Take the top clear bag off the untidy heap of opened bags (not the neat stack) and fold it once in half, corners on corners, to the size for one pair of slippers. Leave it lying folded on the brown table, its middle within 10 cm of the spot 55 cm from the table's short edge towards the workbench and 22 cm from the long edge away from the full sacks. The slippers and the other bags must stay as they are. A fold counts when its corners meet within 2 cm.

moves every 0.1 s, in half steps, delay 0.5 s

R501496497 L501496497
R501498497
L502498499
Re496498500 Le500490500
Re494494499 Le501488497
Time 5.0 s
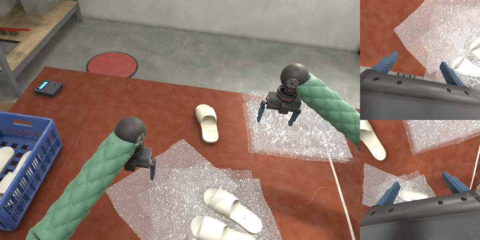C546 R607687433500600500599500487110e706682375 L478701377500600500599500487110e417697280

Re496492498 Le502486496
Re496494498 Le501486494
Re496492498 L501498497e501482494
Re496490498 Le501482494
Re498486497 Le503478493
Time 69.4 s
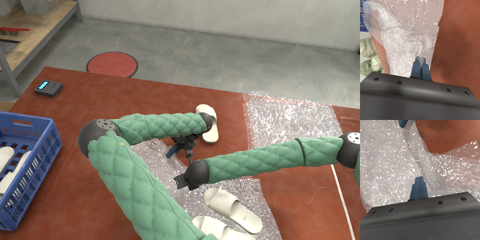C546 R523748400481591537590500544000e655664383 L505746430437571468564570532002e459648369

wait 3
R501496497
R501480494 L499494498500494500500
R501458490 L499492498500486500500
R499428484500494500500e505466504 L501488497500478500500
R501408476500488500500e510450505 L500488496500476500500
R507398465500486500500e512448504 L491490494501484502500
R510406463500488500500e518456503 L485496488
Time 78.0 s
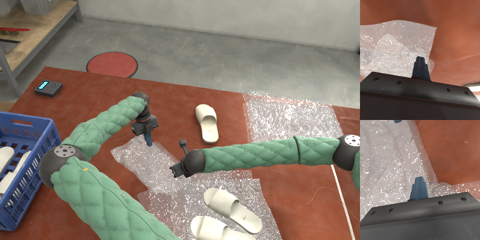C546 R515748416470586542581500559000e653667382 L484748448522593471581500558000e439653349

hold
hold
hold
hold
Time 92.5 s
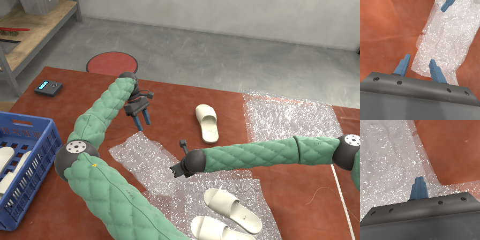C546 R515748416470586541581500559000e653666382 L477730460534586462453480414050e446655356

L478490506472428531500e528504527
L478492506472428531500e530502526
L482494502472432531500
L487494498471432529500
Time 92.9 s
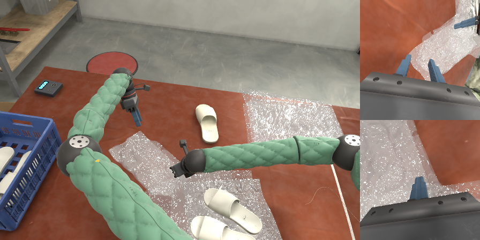C546 R515748416470586541581500559000e653666382 L472729462534586463511457410045e447653358

L490498495470434528500
L490500495470436528500e530510526
L490498495470436528500e530506526
L491496494470436528500
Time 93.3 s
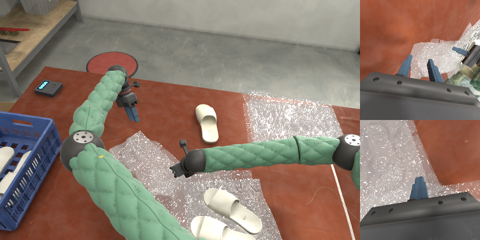C546 R515748416470586541581500559000e653666382 L466727465534586463565450443040e449651360

L489498493470434528500
L490498495470436528500
L490498495468434529500e529514524
L491500494468434529500e528512527
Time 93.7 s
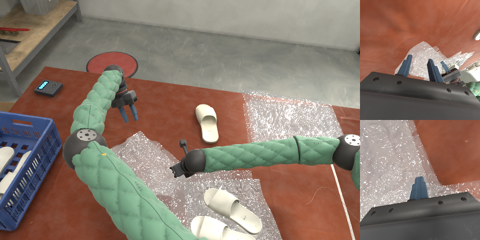C546 R515748416470586541581500559000e653666382 L463728464535585460591460495040e451650362

L495502491467438530500e531518528
L497504488462440530503e537520529
L498506485461438531500
L497504483461438531504
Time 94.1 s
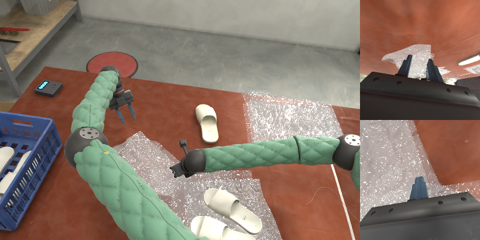C546 R515748416470586541581500559000e653666382 L460728464538583459587484547040e451650363

L497506480461438531500
L499506484461440531500
L498506485461438531500e530522526
L501508486462440530500
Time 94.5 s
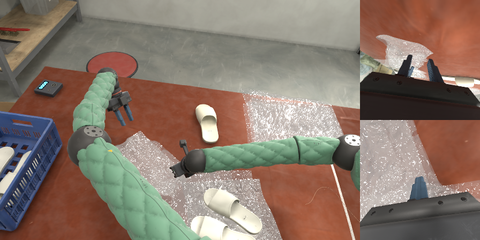C546 R515748416470586541581500559000e653666382 L459729462541580456553519582040e453650364

L507508481466452525500
L514512477471466518500
L514514477474472516500
L515514479476474515500
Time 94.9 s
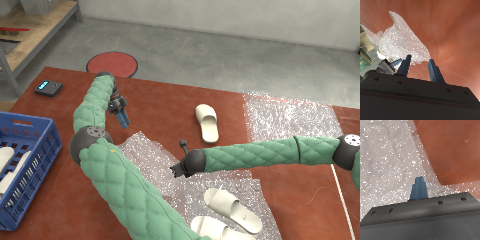C546 R515748416470586541581500559000e653666382 L458732459544575452504552585044e454651365

L510508487485484509500
L503500493
hold
hold
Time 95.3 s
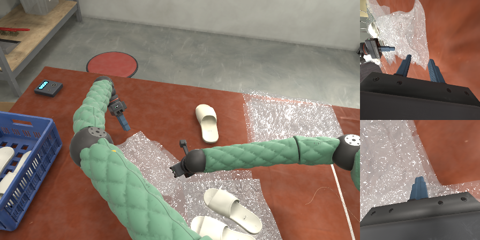C546 R515748416470586541581500559000e653666382 L459735456549571450464569563044e453652365

hold
L520500476
L538506458e482500485
L538504458e484500486
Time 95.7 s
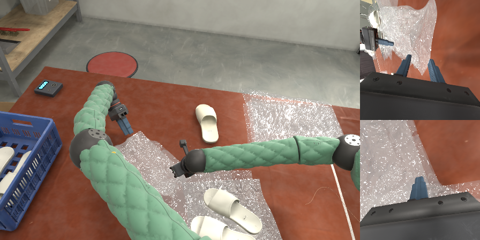C546 R515748416470586541581500559000e653666382 L461737453551568447452573549044e453653364

L528500469500500500489e494506494
L514502484e509512506
L503504498500498500479e520520521
L499502503e524518523
L497502502502500499490
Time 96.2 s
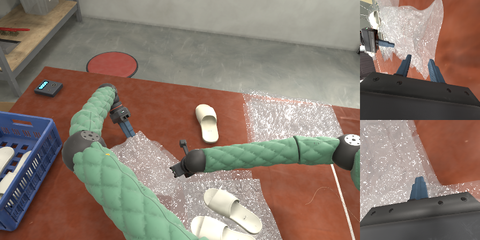C546 R515748416470586541581500559000e653666382 L465739449551568447452573549044e449651360

L496500505
L495502503500500500494
L497502502500500500494
L497502502500500500495
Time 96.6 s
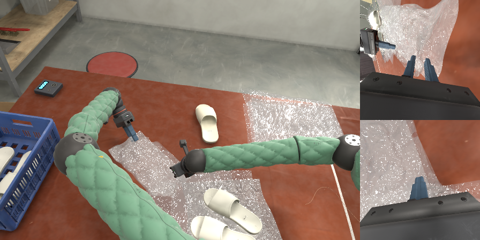C546 R515748416470586541581500559000e653666382 L469740446551568448452573549022e446650358

hold
hold
hold
hold
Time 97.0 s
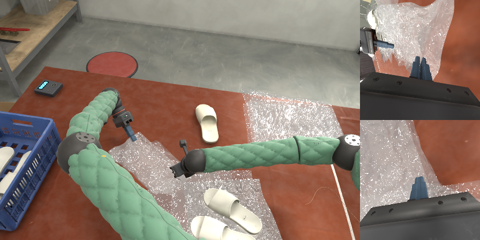C546 R515748416470586541581500559000e653666382 L467741447551568448452573549003e447651359

L502476499497500499500
L502458499495500496500
L500450500495500496500
L499452498495500496500
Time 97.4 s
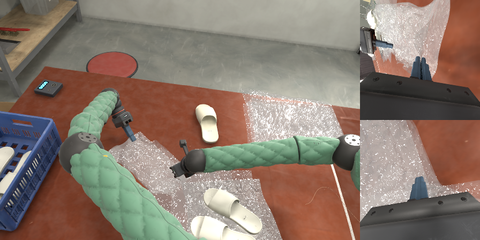C546 R515748416470586541581500559000e653666382 L467742447551568448453573549002e448652359

L499470498
L499488498
hold
L501496497
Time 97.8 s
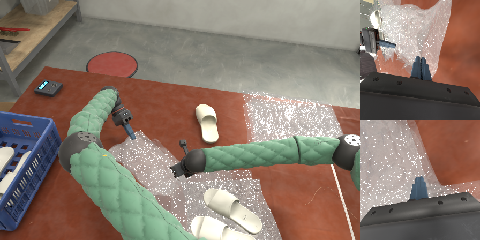C546 R515748416470586541581500559000e653666382 L467738448552567447454575548002e448651359

hold
hold
hold
hold
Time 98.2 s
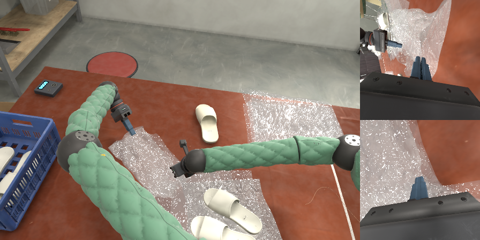C546 R515748416470586541581500559000e653666382 L467732448554564445455577546002e448649359

hold
hold
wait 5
R503470501
R504440510e498472504
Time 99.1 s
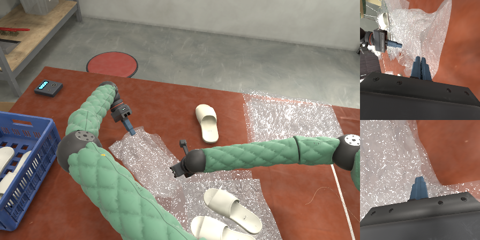C546 R515748416470586541581500559000e653666382 L467732448554564445455577546002e447649359

R508434535501498502500e500468504 L501494497
R512444558503496501500
R516448572504496502500
R512458573505494504500
R502478583506494506500e487508498
R489500593509494506500e469518496
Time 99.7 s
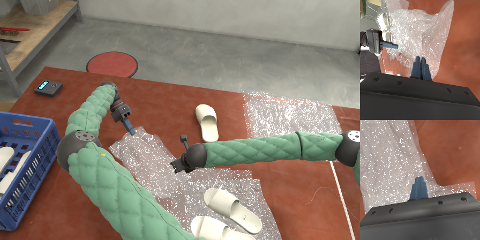C546 R515740418470586541581500559000e654662383 L467732448554564445455577546002e447649359

R485512594510494505500e458532493
R481514591510494508500e448544492
R472520585509494506500e433548487
R461528573508492505500e416552481
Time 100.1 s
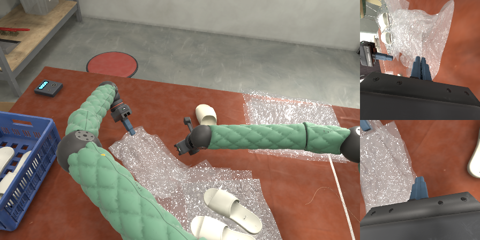C546 R518731435466584542578500562000e657658384 L467732448554564445455577546002e447649359

R455532568506492506500e405550476
R459528560506494506500e403550473
R475516536
R494502509504500502500
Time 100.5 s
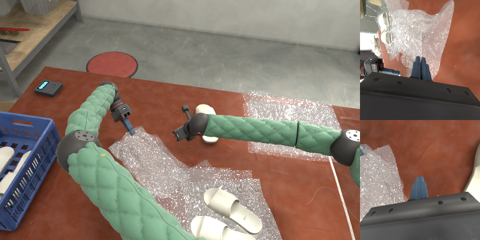C546 R513735456461580545576501566000e651661383 L467732448554564445455577546002e447649359

hold
hold
L501496497
hold
